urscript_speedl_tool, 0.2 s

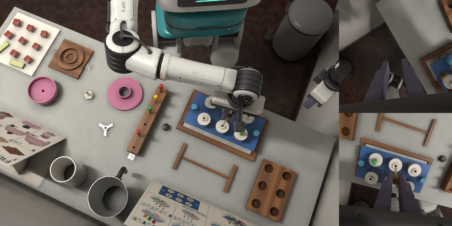R 170 976 286, -1 100 0, -96 -1 28, 13. L 445 1022 350, 0 100 0, -72 0 -69, 28. Base. Camera 1185, -1 96 29, 100 1 0

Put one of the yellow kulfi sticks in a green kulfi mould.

speedl(in_tool([-0.004, -0.003, 0.011, 0.00, 0.00, 0.00]), a=5) # right
rq_move(255) # right
speedl(in_tool([0.000, 0.000, 0.000, 0.00, 0.00, 0.00]), a=5) # left
rq_move(200) # left
set_base([0.000, 0.000, 0.00])
